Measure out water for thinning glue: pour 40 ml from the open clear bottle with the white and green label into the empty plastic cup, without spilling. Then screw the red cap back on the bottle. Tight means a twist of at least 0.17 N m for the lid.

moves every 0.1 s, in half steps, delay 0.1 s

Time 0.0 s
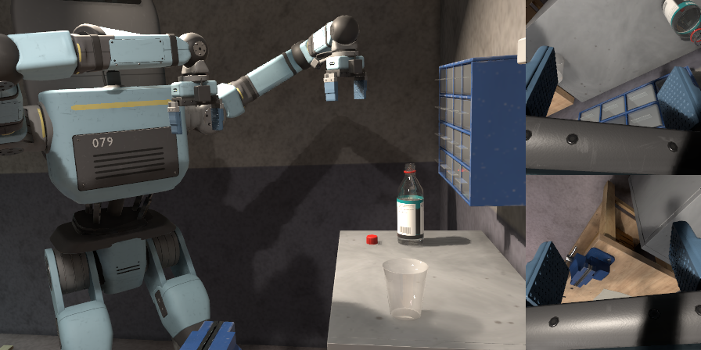C510 R464520531500600500582500557094e384479471 L560508585500600500582500557094e540469683

hold
R505506496 L502506501498498499500
R514516490498500499500 L504514501493494496500
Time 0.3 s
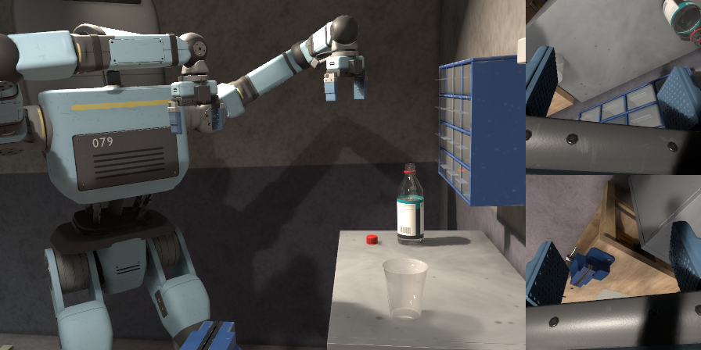C510 R464520531500600500582500557094e384479471 L560508585500600500582500557094e540469683

R530532479495498497500 L508528503487488491500
R547548468493496493500 L514544504483484486500
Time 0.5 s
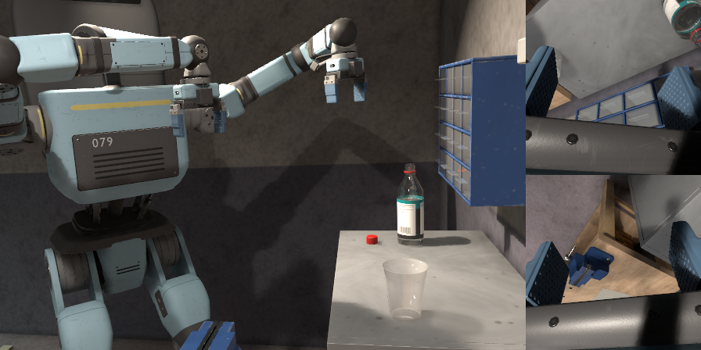C510 R466522529501600499582500557094e385480471 L560510585503600496580500559094e540471684

R561562458489496491500 L519558508479478481500
R571572450489496488500 L522566507475474476500
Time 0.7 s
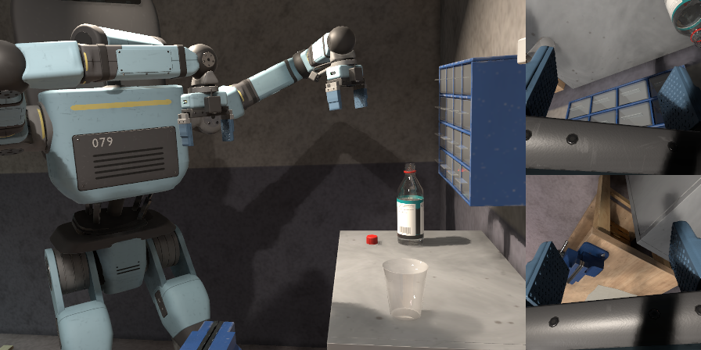C510 R472528526504600496581499558094e387483471 L562515586509599490576500565094e541477688

R568568454492496487500 L519564508476476477500
R557558461493498488500 L517552506482480481500
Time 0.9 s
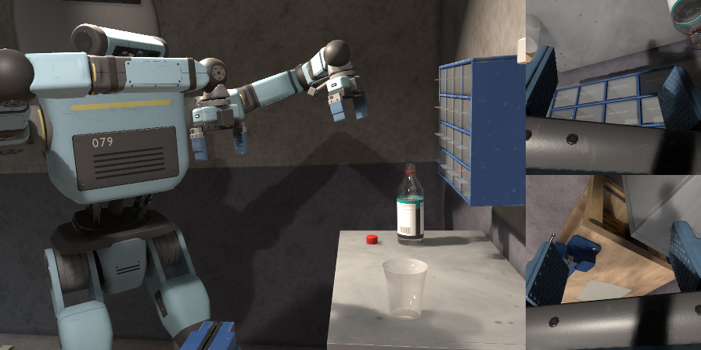C510 R480536520508599492580498559094e390487472 L564523587520596482569500572094e542488693

R549552465493498488500 L514544504484482480500
R553554463494496487500 L514548504484480477500e509696482
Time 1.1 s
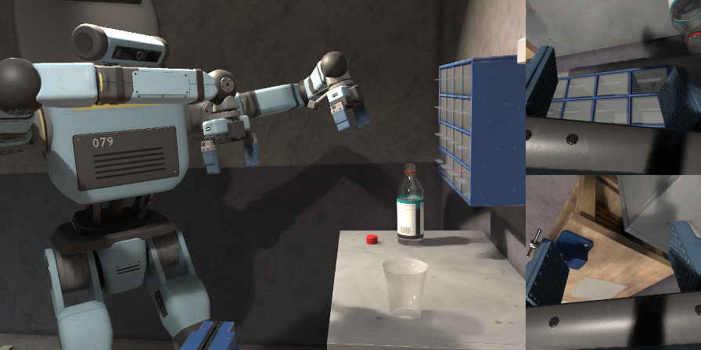C510 R486542516512599490580496560094e392491472 L566528587528593477564500577094e543502695

R564564456495496485500e520534506 L520560506482476476500
R571572450495496485500e523540508 L524568511483474472500
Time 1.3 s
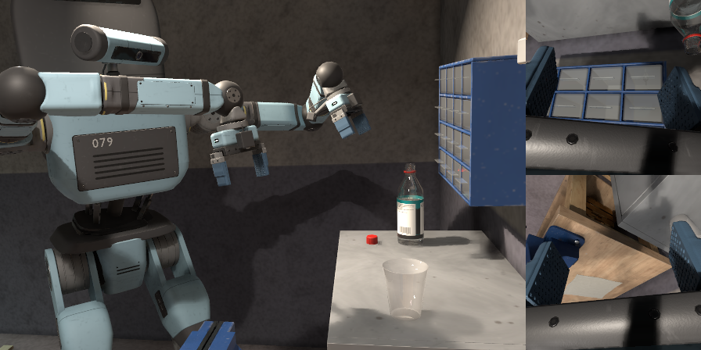C510 R492549512517598488579493561094e394494473 L568534588538589473557500582094e545524693

R572574452497496483500 L522566514483472467500
R573576450498496482500 L521566516484470466500
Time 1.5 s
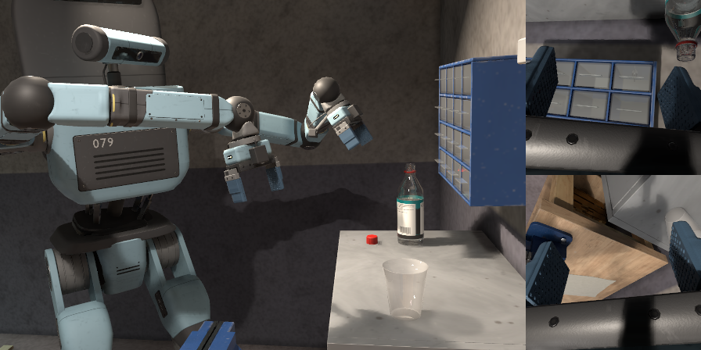C510 R500557506522597487577490563094e397499474 L570541589550582472548500588094e542540693

R576576449499494480500 L522566514486472467500
R576576449501494479500 L523568515489472466500
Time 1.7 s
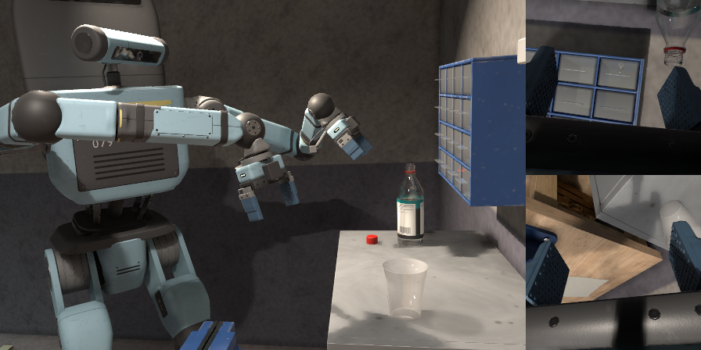C510 R508565501529595487575485564094e400505475 L573548591563573474538500592094e537551694

R575576451503494481500 L523568515490472465500
R575576451503494481500 L521564516491472463500
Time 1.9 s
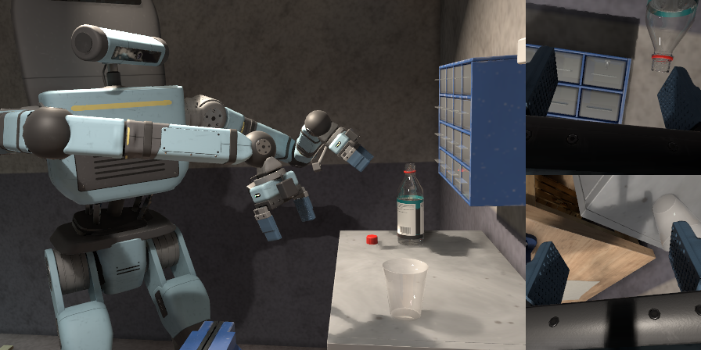C510 R517574496536593489573480566094e403513477 L575556592575563478528500596094e532558696

R577576452506494480500 L520564518494472462500e469538504
R573570457509494479500 L521564516495472463500e473538497
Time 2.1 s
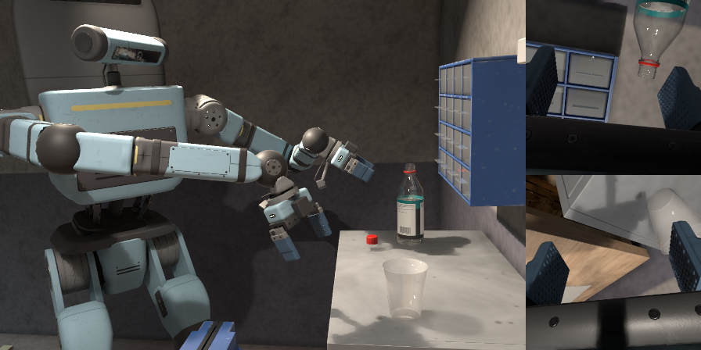C510 R525582490542590492569474567094e407521480 L577563594585551485517500598094e528563697

R566564469510492478500 L522562514497472465500e476544489
R558554488515490477500 L523560515498472463500e477548480
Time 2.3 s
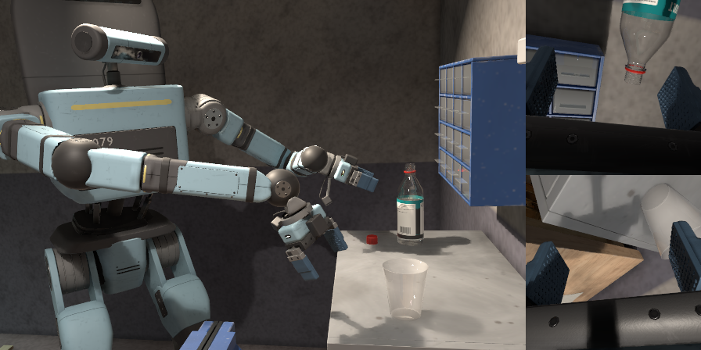C510 R533590486549587496565466568094e411529485 L580570596592539494507500600094e526567697

R547540509521490475500 L523556515501472462500
R538530522523488476500 L522552514502474463500
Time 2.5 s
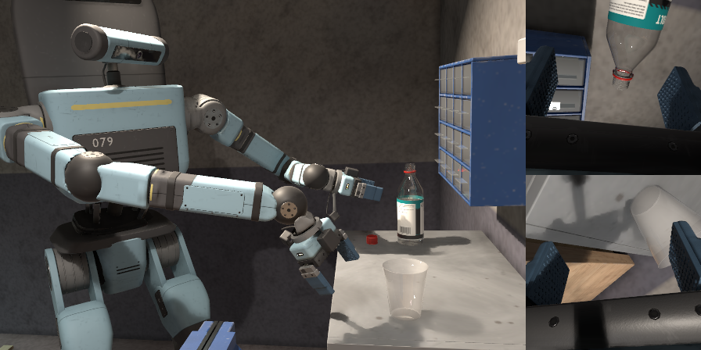C510 R539595486556583504559456568094e414536490 L582577597597525504496500600094e523572695

R531522530523488479500 L520546510505476467500
R522514529521490483500 L516538508505480474500
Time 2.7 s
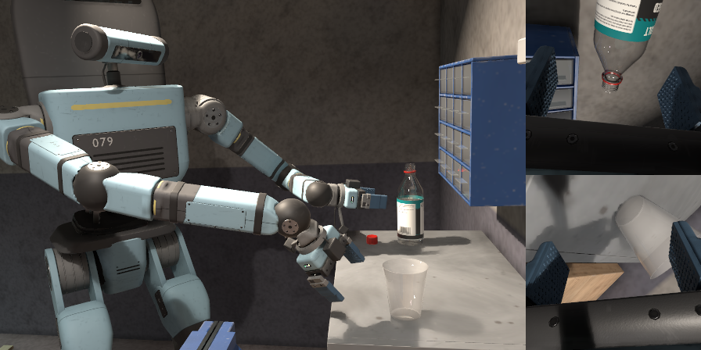C510 R543598489562577514552446566094e416542495 L585582599598512514486500599094e521578691

R513510520517492489500 L511526505504488483500
R507504512510496495500 L505514503502494489500
